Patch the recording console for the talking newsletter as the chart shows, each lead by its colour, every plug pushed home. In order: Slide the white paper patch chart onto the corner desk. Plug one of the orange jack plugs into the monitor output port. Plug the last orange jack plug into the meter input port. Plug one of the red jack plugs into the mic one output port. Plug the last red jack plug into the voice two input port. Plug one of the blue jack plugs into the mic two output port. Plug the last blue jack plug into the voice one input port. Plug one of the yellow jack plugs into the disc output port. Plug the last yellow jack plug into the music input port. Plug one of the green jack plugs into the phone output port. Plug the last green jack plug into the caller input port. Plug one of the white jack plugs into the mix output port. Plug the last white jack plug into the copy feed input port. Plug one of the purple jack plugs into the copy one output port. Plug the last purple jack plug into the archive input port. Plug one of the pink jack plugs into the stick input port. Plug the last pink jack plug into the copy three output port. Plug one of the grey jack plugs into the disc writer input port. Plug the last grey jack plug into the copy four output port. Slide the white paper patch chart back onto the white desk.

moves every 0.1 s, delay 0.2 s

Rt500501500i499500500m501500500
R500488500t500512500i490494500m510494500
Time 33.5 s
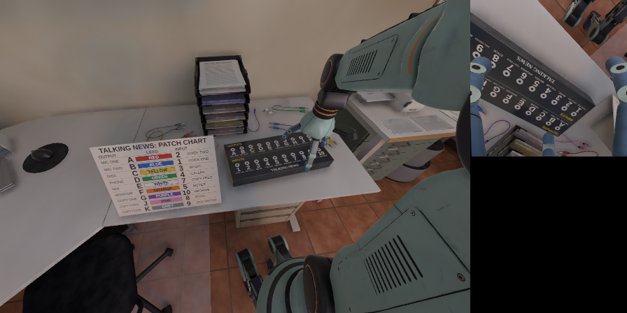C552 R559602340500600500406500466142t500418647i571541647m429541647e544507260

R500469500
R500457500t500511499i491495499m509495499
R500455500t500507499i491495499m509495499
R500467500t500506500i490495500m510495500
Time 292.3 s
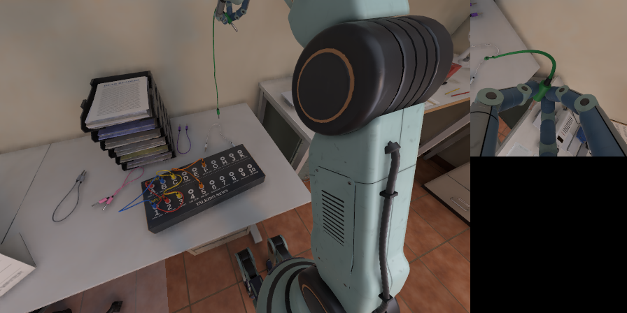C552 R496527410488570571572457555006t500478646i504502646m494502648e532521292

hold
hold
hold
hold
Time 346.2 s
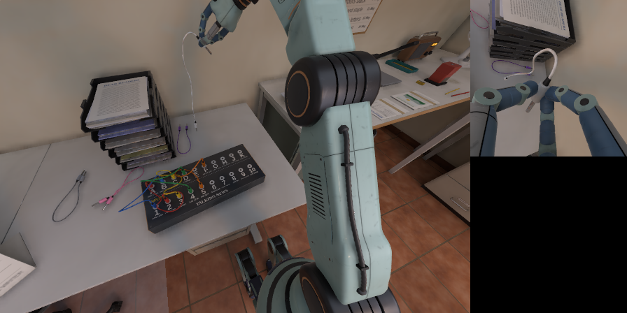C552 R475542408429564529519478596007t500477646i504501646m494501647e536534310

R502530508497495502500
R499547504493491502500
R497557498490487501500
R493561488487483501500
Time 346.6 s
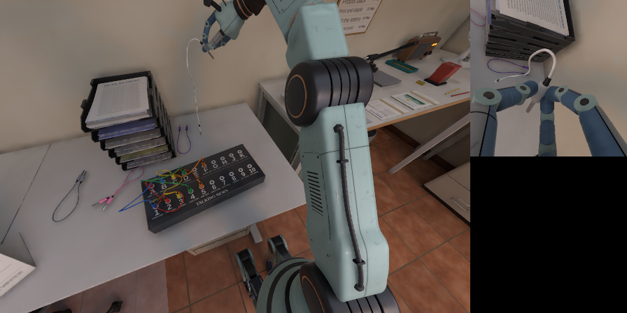C552 R476551411426562524515480597007t500477646i504501646m494501647e537539315

R488559477485481502500
R483553465484479502500t500512495i483492489m520491487
R480545457484477501500t500514494i481491487m522490485
R478537451487478502500t500515493i479490485m523489483
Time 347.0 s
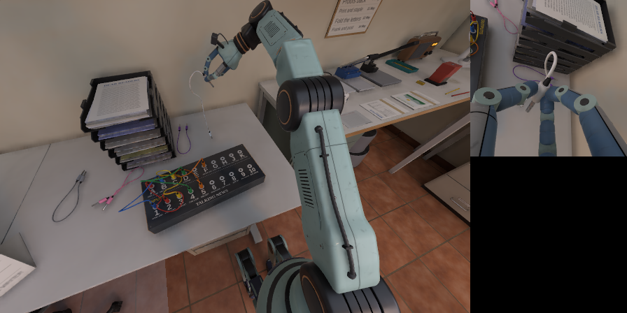C552 R471577403422562492490500599007t500477646i504501646m494501647e535551323

R477529447491482504500t500516493i478489484m524488482
R478521446495489506500
R479520448499494507500
R479524448501497507500
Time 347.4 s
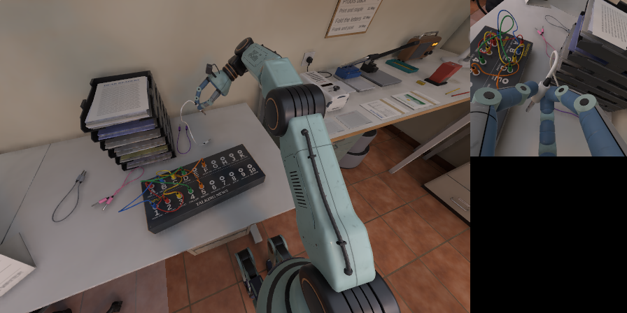C552 R462592380426554460462514591006t500477646i504501646m494501647e530547320

R478531447502499507500
R482542457503500507500
R488552471504500506500
R493559486503500504500
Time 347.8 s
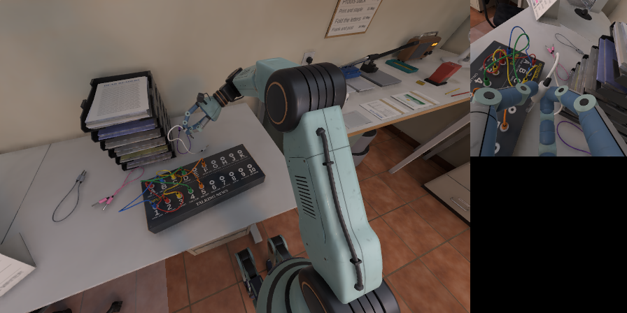C552 R452604358421546459457508590006t500477646i504501646m494501647e527536310

R497561496502500503500
R499552500
R500539500t500514494i480490486m522489484
R501522500t500513494i482491487m521490485
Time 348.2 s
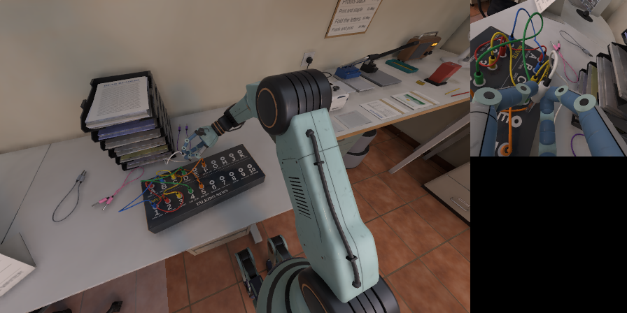C552 R449630352419543460457501590006t500477646i504501646m494501647e524546317

Rt500511496i484492490m519492488
hold
hold
Ri484492489
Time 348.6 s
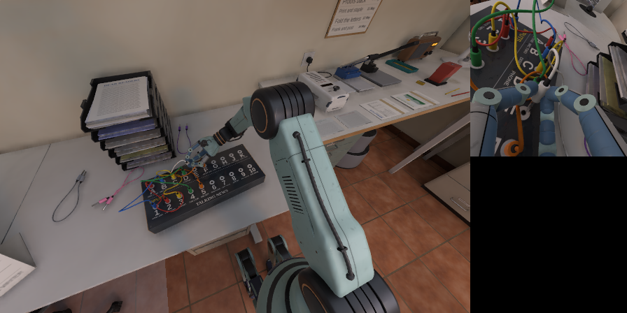C552 R449637353419543461457501590007t500477646i504501646m494501647e523549319

Rt500512495i483492488m519491487
R501502499499500499500i482491488m520490487
R503503498m520490486
R502503498
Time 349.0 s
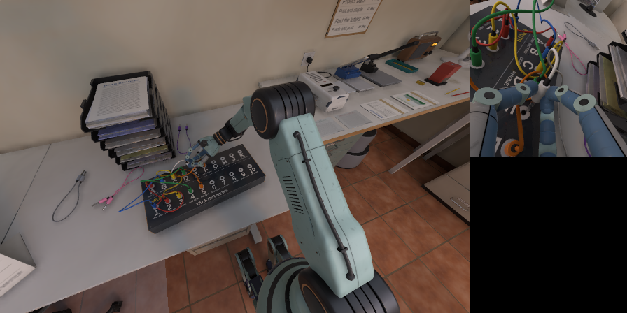C552 R449637352419543461457501590007t500477646i504501646m494501647e523549319

R501503499
R500505500
R500506501
R502504501
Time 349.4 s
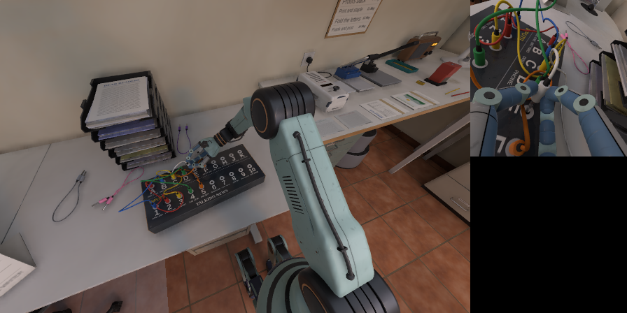C552 R450639352419543460457502590007t500477646i504501647m494501647e523550320

R504501502t500513494i482491487m521490486
R505501502
R504502502
R504501502
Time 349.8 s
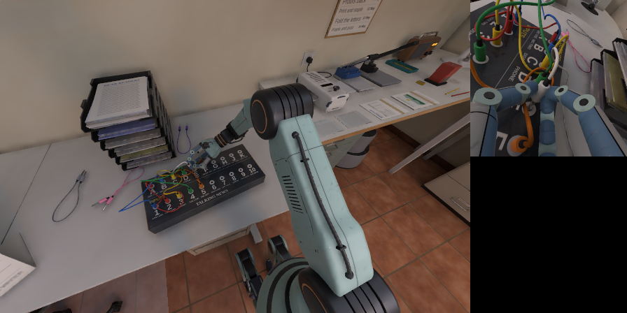C552 R451640353419543460457502590007t500477646i504501647m494501647e523551320

R504501502t500513495
R503501502
R502503501
R501504500
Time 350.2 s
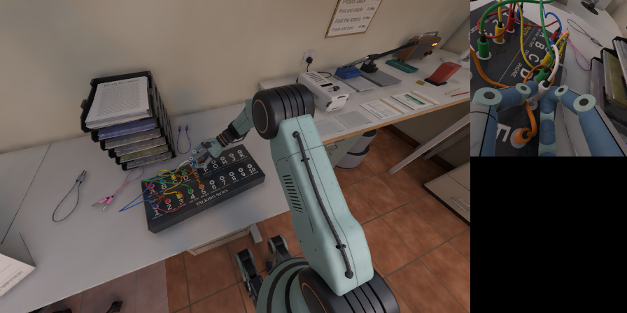C552 R453641353419543460457502590006t500477646i504501647m494501647e524551321

R500505500t500510496i483492489m519492488
R499505500t500505498i488495493m514495492
R499504499t500502499i491498496m510497495
hold
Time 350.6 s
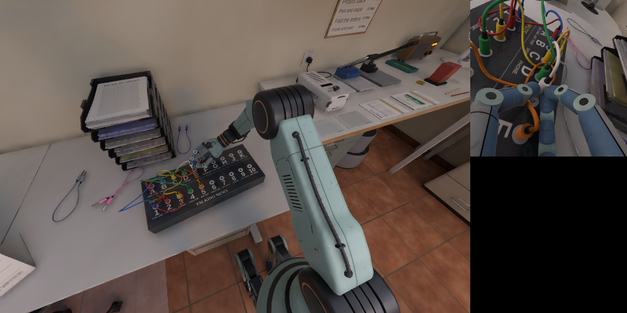C552 R453642354419543460457502590004t500481645i505500647m495500647e524552322

hold
hold
Rt500501500i495500497m506500496
Rt500500501i504506499m496505498
Rt500499502i511510500m489509499
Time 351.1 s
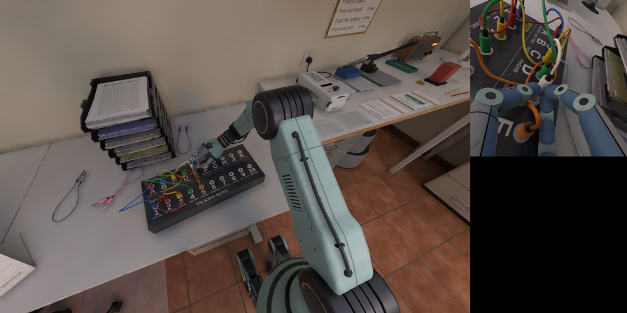C552 R453643354419543460457502590005t500480645i506500647m494500647e524552322

Ri512509500m489509500
Ri510506501
hold
hold
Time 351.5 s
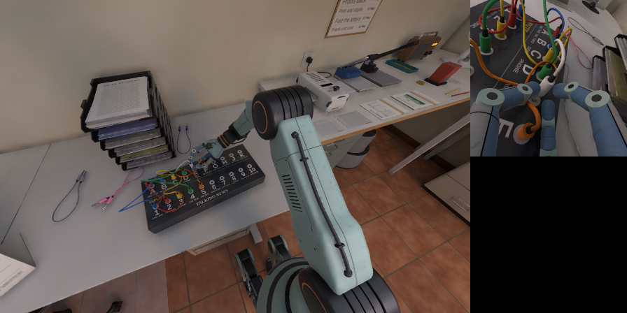C552 R453643353419543460457503590022t500480646i516509646m484509646e524552322

Rt500500501m498501500
R498499500503500494500
R497497499506500487500m497502500
R497495497509500482500m498501501
R497495497511500478500t500501499
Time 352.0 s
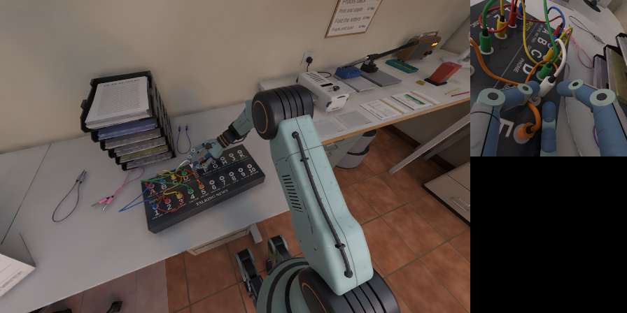C552 R453643353422549461457503590025t500478648i518510647m483510646e523548319

R496495496512500475500t500501499m501500500
R496495496513500473500t500501499
R496493495514500472500
R496491495514500472500
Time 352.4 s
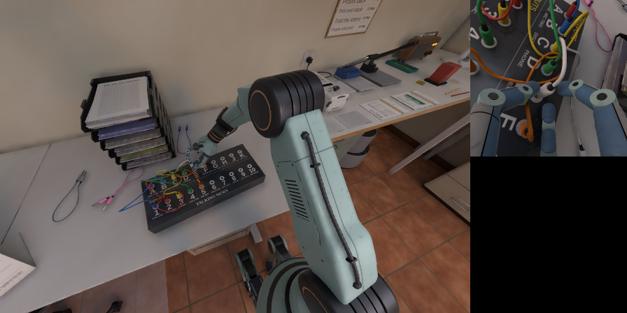C552 R452641352444578472458502591026t500479647i518510647m482511647e519537308

R497492495513500474500
R498493496513500475500
R498493496511500478500
R498493496509500482500
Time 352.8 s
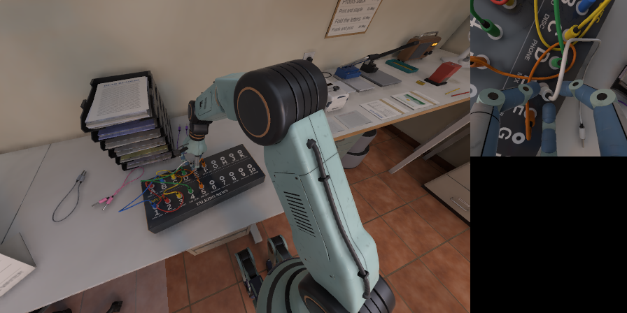C552 R452639351478597489458501591025t500480647i518510647m482511647e513533299

R499496498505500489500
hold
hold
hold
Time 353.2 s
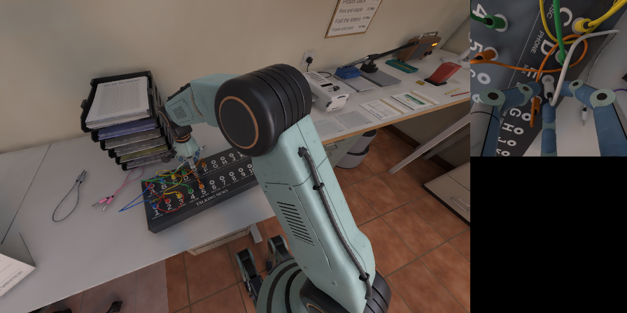C552 R452637350500600500459500591025t500480647i518510647m482511647e508533297

R498499498t500505500i496498500m504497500
R497497497
R497497498501500500500t500505500i495497500m504497500
Rt500505500i495497500m504497500
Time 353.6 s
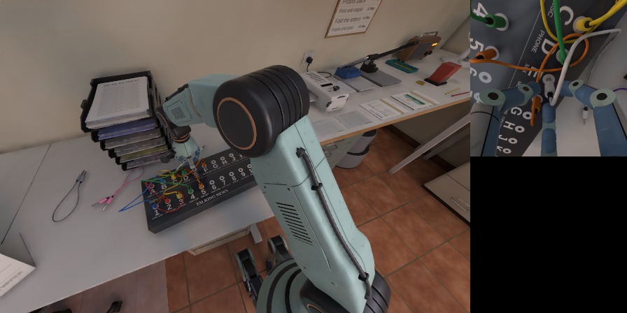C552 R451636349500600500459500591022t500482647i517510647m484510647e508533296

R500500499t500505500i495497500m504497500
R501500500t500505500i495497500m504497500
R503501502t500505500i495497500m500500499
R505502504t500505500i495497500m499501500
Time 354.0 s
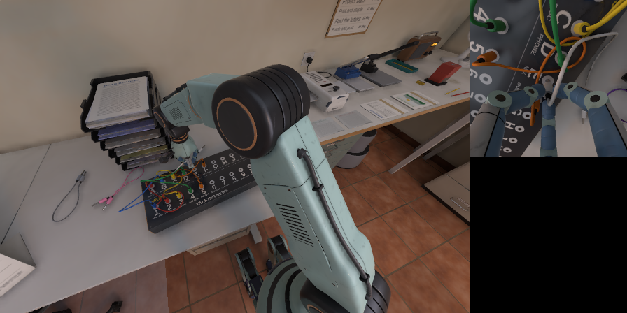C552 R451636349500600501459500591010t500488647i511506647m488507647e508533296

R503506503t500501499i498499499m502499499
R501510501t500505497i493495495m509495497
R500512500m509495496
R501513500m507496497
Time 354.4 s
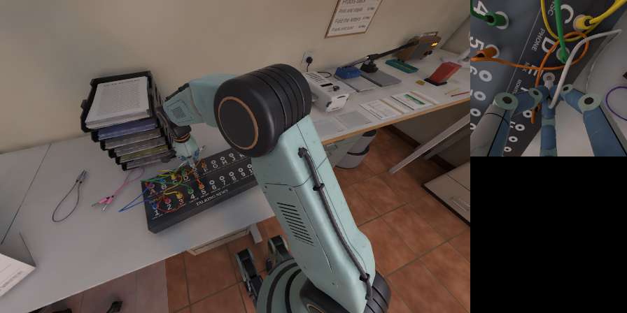C552 R452637350500600501459499591005t500491647i508505647m489506646e508533297

R501514500m506497497
R501516500m507496497
R500515501
R501512500
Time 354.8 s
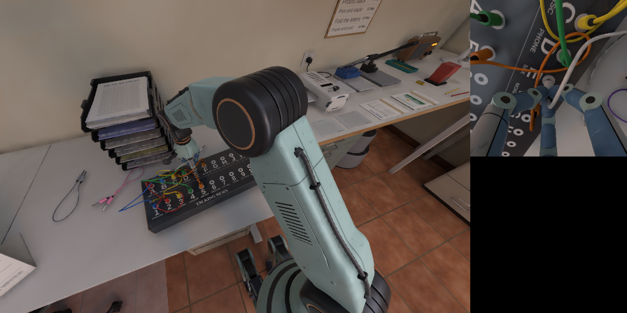C552 R452640350500600501459499591003t500491646i508504646m490505646e507535298

hold
hold
hold
hold
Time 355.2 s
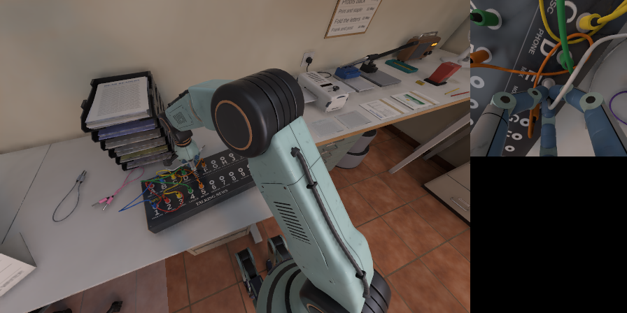C552 R452641350500600501459499591003t500491646i508504646m491505646e507535298

R501509500t500501499i497499498m503498498
R501507500t500494500i503503500m497502500
R501503500t500490501i508505501m493504501
R501489500t500489501i509506501m492505501
R500471500t500492501i509506502m492505502
R500453500t500497500i504503500m497502500
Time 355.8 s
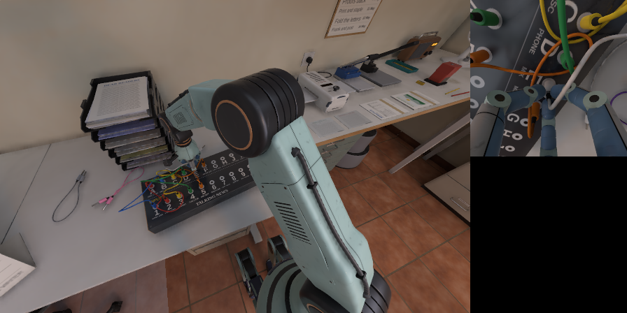C552 R452640350500600501459500591017t500483647i514508646m486508646e508534297

R500443501500499500500i501500500
R499441509501494500500t500501500i499499500
R499448521503487500500
R498470540506481499500
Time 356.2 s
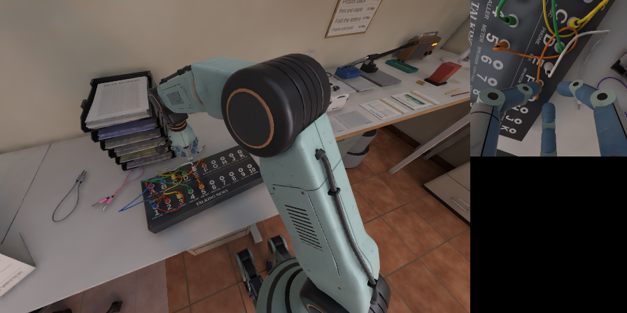C552 R452617352500600502455498589024t500480647i518510647m483510646e512528293

R498494556508478498500
R497512563508476497500
R497521561509474496500
R498534554509475495500
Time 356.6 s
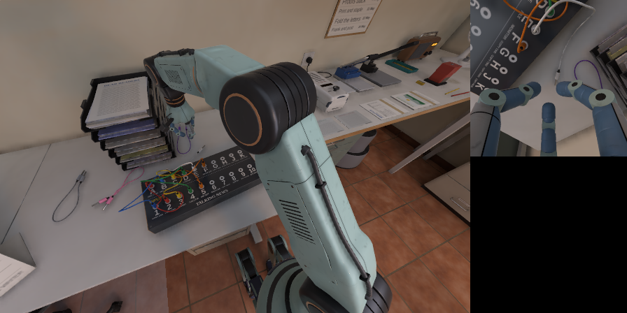C552 R452610373500599511429492570023t500480647i517510647m483510646e509537301

R499546543509477495500
R499556526508482496500
R500559509506488497500
R500552501503494499500
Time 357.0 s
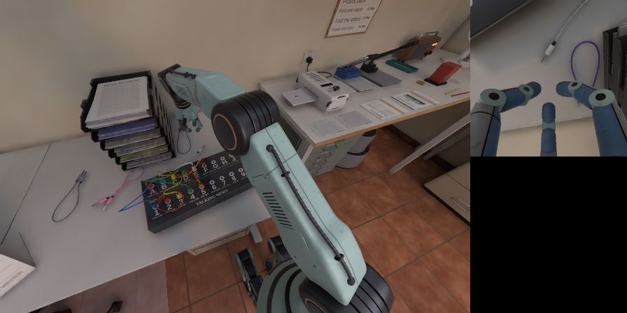C552 R451629391501597523410491542023t500481647i517510647m483510646e504551310

R500542499
R500524500501499500500
hold
R500501499500500500500
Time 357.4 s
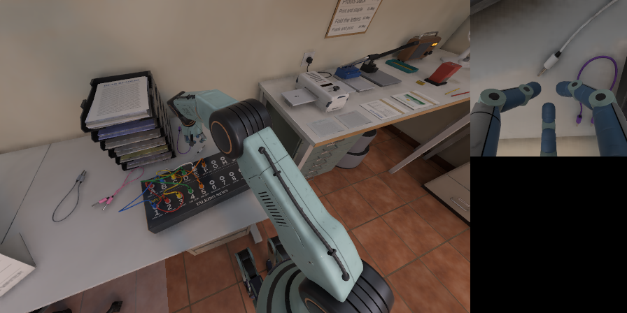C552 R451646392501597526407491537023t500481647i517510647m483510646e502556312

hold
Rt500489500i492495500m509495500
Ri490495500m509495501
Ri491495500m509495500
hold
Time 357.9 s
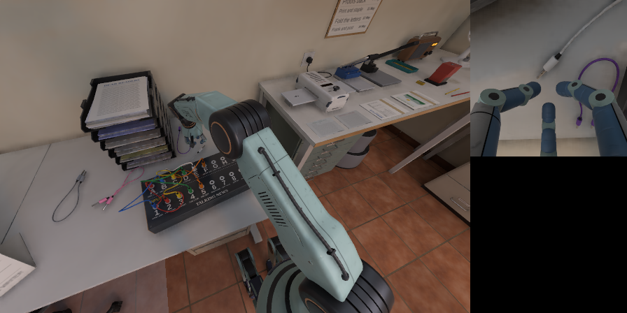C552 R451646392501597526407491537022t500476647i514508647m486508647e502556312

hold
hold
hold
hold
hold
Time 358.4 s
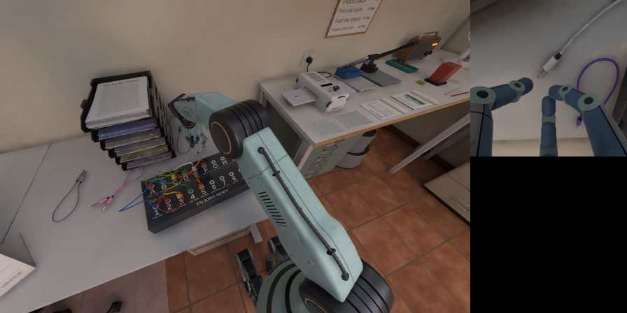C552 R451646392501597526407491537016t500470647i507504647m492505647e502556312

hold
R496515497
R492531495499499500500
R492538498
R495535501
R498522502500500501500
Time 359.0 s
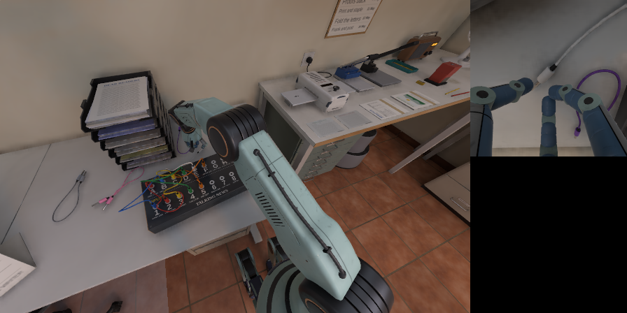C552 R449657391501597525407492536016t500470647i507504647m492505647e499561314

hold
R500503500
hold
Rt500504501i496498500m504497500
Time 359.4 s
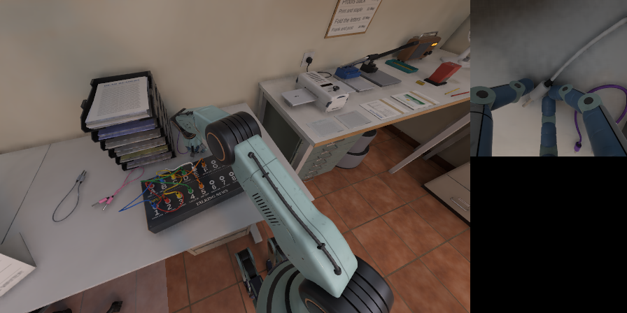C552 R448662391501597525407492536016t500470646i507504647m492505647e498565315

R500505500
R500507500i496498499
Rt500506500
hold
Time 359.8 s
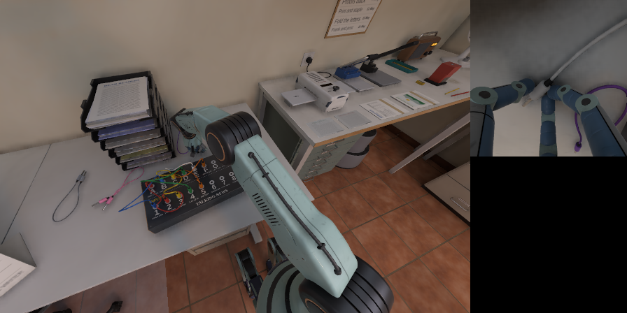C552 R448662391501597525407492536012t500472647i506503648m493503648e498565315

Rt500506500
Rt500501499i496499498m504499498
R498507501t500507497i488494493m512494493
Rt500514494i481490486m520490486
